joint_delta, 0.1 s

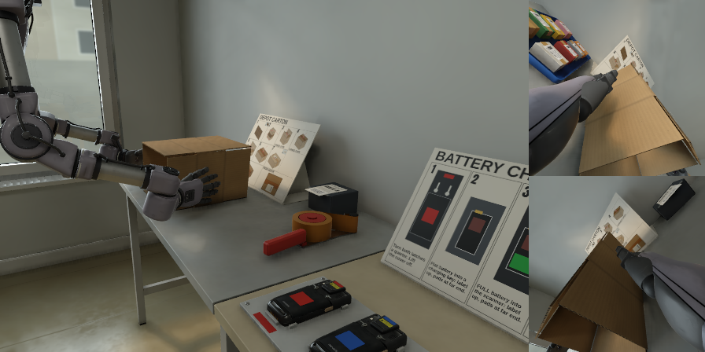R joints -3 17 74 118 -53 -17, 442 -160 114, 11 99 -1, 99 -11 -9, 28, tips 55 104 74, 30 141 100, 5 153 102, -20 145 98, -44 122 85. L joints -6 17 76 120 -49 -18, 434 165 114, 16 -99 -2, -98 -16 9, 29, tips 55 -104 74, 30 -143 97, 5 -153 102, -20 -144 97, -44 -123 85. Torso joints 605. Base. Camera 82 -1255 434, 49 83 -26, 86 -51 1

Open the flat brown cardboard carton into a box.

R500500500499500501501t501500500i500502497r500499500l500499501 L500500501499500502499i500500500m500501500r500500500 B500500500
